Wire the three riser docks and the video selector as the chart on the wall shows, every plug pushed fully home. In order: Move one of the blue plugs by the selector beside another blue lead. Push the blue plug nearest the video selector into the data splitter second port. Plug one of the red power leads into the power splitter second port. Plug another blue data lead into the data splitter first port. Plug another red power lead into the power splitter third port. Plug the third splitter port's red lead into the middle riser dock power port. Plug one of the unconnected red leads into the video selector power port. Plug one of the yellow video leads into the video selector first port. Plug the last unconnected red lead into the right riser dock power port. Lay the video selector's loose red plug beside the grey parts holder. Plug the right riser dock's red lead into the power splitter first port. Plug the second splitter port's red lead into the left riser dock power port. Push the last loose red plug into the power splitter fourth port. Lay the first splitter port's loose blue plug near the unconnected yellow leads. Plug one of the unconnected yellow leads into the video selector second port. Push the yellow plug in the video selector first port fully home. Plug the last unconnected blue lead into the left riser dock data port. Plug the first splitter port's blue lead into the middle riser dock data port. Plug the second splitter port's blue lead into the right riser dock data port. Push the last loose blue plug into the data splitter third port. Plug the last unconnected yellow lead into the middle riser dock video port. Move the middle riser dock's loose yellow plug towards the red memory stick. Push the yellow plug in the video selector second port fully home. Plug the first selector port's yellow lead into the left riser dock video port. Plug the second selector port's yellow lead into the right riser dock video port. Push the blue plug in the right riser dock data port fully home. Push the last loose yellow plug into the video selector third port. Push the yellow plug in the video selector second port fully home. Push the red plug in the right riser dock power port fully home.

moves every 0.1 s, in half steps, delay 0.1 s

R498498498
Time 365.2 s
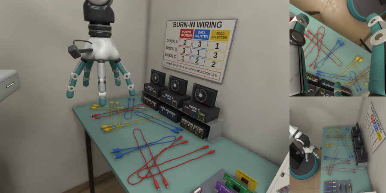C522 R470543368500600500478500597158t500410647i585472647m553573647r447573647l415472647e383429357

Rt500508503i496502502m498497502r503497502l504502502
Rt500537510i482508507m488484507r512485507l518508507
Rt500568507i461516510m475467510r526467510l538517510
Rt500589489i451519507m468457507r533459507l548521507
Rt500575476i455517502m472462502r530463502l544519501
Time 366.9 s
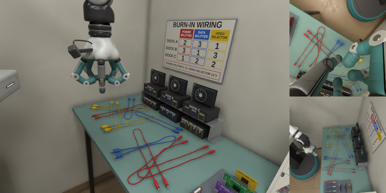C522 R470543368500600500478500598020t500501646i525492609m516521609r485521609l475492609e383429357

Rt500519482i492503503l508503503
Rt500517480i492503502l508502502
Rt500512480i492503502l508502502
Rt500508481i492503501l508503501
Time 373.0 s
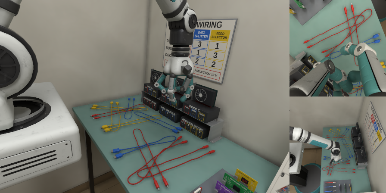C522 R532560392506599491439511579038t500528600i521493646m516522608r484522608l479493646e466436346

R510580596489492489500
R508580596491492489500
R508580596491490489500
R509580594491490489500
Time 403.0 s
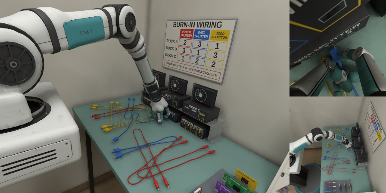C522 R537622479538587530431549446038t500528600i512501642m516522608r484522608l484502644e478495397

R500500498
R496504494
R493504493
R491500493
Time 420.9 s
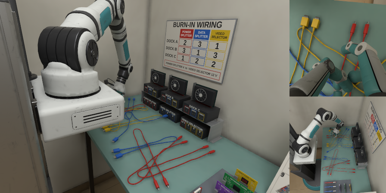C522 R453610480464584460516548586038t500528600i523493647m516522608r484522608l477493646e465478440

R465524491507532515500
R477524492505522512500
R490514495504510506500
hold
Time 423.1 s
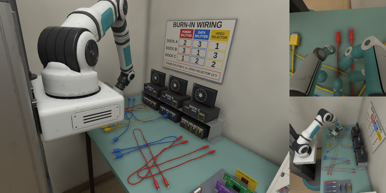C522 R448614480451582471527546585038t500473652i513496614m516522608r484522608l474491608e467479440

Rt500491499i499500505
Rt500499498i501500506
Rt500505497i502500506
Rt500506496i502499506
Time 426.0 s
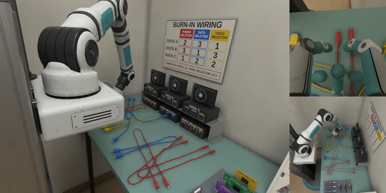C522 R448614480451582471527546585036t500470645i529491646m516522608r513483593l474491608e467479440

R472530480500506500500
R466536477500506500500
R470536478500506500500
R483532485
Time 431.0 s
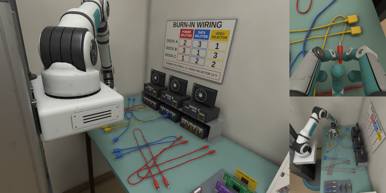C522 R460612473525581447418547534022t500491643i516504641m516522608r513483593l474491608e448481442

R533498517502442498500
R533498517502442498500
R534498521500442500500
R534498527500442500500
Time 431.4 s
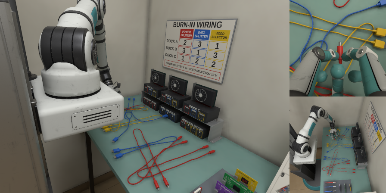C522 R468612478545581463412547495022t500491643i516504641m516522608r513483593l474491608e445478441

R537500531502444498500
R537500535502444498500
R538500545502442500500
R536500555502442500500
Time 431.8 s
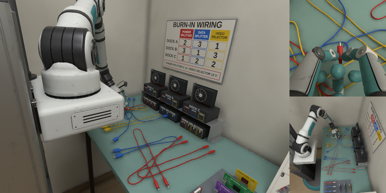C522 R477612487557581486422547459022t500491643i516503641m516522608r513483593l474491608e446476440

R537504567502442498500
R540506579502442498500
R547512585502442498500
R555518582502444498500
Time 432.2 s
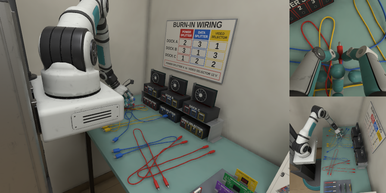C522 R486614505559580511448548429022t500491643i516503641m516522608r513483593l474491608e450479441

R561528565502448500500
R562532551502454500500
R553530534502466500500
R538522519502478500500
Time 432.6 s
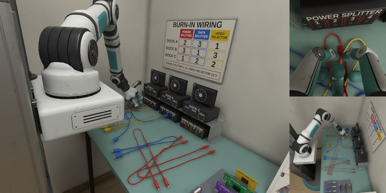C522 R498621518552580530475548416022t500491643i516503641m516522608r513483593l474491608e460485444

R519510509504488502500
hold
hold
hold
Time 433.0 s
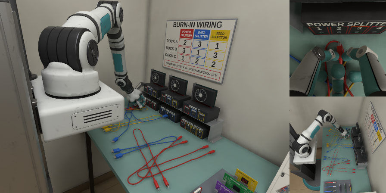C522 R501622519550580534479549415022t500491643i517503641m516522608r513483593l474491608e463486444

hold
hold
hold
R502496498
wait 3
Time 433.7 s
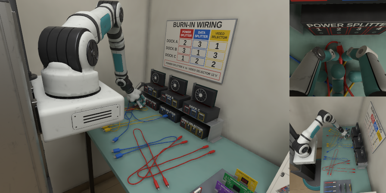C522 R501622519550580534479549415022t500491643i517503641m516522608r513483593l474491608e463486444

hold
hold
hold
hold
hold
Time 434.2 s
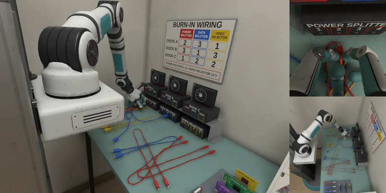C522 R501622519550580534479549415022t500491643i517503641m516522608r513483593l474491608e463486444

hold
hold
R509500507498510502500
R517502517496518504500
R515500513496512502500
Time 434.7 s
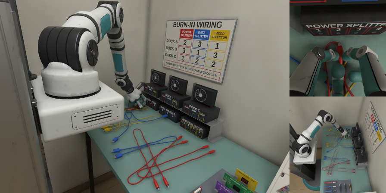C522 R502623521550581530474548416022t500492643i517503641m516522608r513483593l474491608e463488444

R511498507
R508496503
R506496502
R504496502
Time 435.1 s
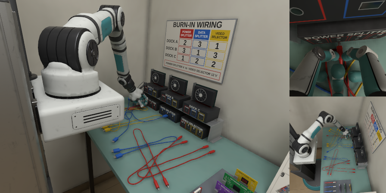C522 R505623523551582528471546416022t500492643i517503641m516522608r513483593l474491608e464490445

R504498502
R504498502
R506498502502500498500
hold
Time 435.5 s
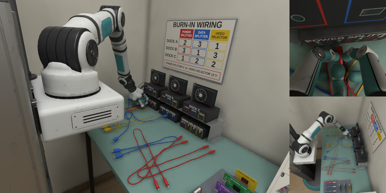C522 R505623523551581528471547416021t500493642i517504641m516522608r513483593l474491608e464490445

hold
hold
R502498502504500498500
R504496504506500494500
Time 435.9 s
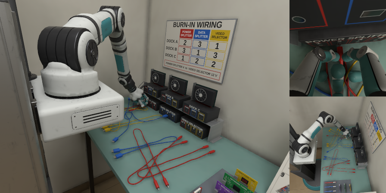C522 R506623524552581528472547417021t500493642i517505640m516522608r513483593l474491608e464491445

R504498504506500494500
R506498504506500494500
R506498504505500492500
R508498503505500492500
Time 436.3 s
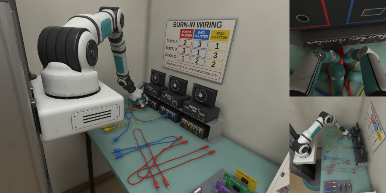C522 R506623525555577531474552418020t500494641i516506639m516522608r513483593l474491608e463492445

R508498503506500494500
R508498503506500494500
R504496500
R502496496
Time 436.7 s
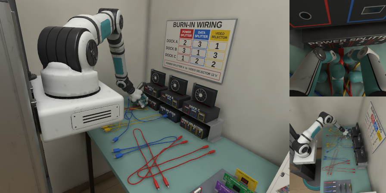C522 R506623525559574533476555420020t500495641i516507639m516522608r513483593l474491608e462493446

R502498496
hold
R502496498
hold
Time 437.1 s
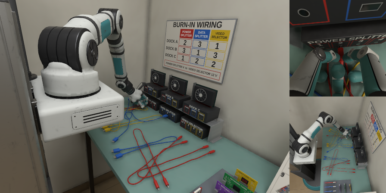C522 R506623525559573534477556420020t500494641i517506640m516522608r513483593l474491608e462493446

Rt500490506i502496499
Rt500482505i507496500
Rt500486502i505490500
Rt500486501i505489499
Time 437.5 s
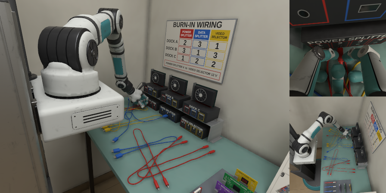C522 R507623525559573534477556420029t500482646i520503639m516522608r513483593l474491608e463493446

Ri505492499
Rt500499501i513494504
Rt500507499i512497505
Rt500513496i508499504
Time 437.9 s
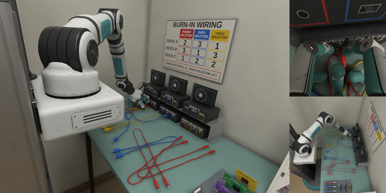C522 R506623525559573534477556420033t500475646i529492641m516522608r513483593l474491608e462493446

Rt500506499i503499503
Rt500500501i500499503
Rt500496502i498498503
Ri497497503
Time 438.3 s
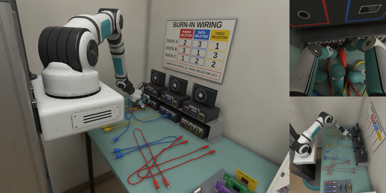C522 R506623525559573534477556420028t500483645i534492645m516522608r513483593l474491608e462493446

Ri498495503
R500496496i500494502
R491486491500504504500i503493501
R485474485503508508500i507494499
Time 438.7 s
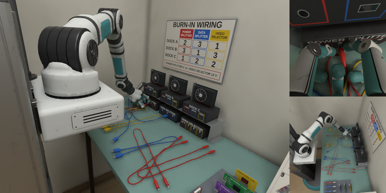C522 R506623524559573533476556420029t500481645i530489647m516522608r513483593l474491608e462491445

R484470481505518518500i505499499
R488468481508530527500i501503499
R495470482511534531500t500501500i498504500
R497472484513532531500
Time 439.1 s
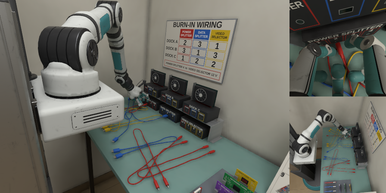C522 R503616521553580528455554429029t500481645i535487646m516522608r513483593l474491608e463483442

R499476484514528527500
R499478486514524523500
R497484488509518517500
R499488492507512511500
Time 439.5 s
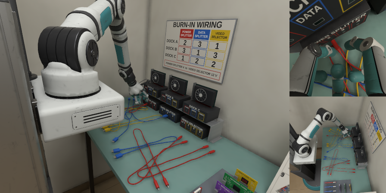C522 R502612518542587527432550446029t500482645i533489647m516522608r513483593l474491608e466476439

R500492494504506506500
hold
R500498496
R500498498500500500500
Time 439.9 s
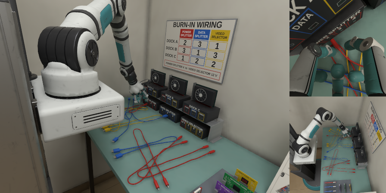C522 R502611518540587528428549450029t500482645i533489647m516522608r513483593l474491608e466475438

hold
hold
R500498496t500506502i495502490r493509508
Rt500514503i492503466r480527515
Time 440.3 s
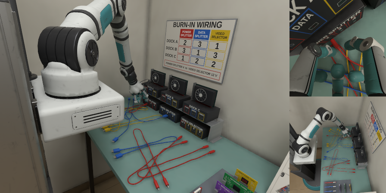C522 R502611518540587528428548450026t500483646i531490644m516522608r511485594l474491608e466475438

Rt500515501i493502465r473537514
Ri500500476r480527509
Rt500505498r489516503
Rt500504499i502500497
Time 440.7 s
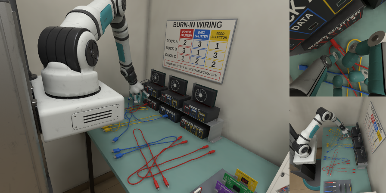C522 R502611518540587528428549450019t500497647i525492610m516522608r487518608l474491608e466475438

Rr497504500
hold
hold
Rt500505495i493502502l506502502
Rt500516486
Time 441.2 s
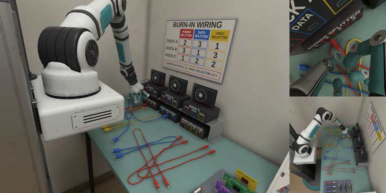C522 R502611518540587528428549450021t500501647i525492608m516522608r484522608l474491608e466475438

Rt500516485i493502502l506502502
Rt500515482i493502502l507502502
Rt500510484i493502502l507502502
Rt500508484i493502501l507502501
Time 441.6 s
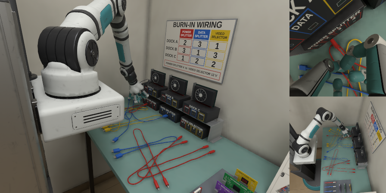C522 R502611518540587528428549450034t500520627i517495612m516522608r484522608l482494612e466475438

Rt500505484i493502501l507503501
Rt500504484i493502501l507503501
Rt500502486i493502501l507502501
Ri493502501l507502501
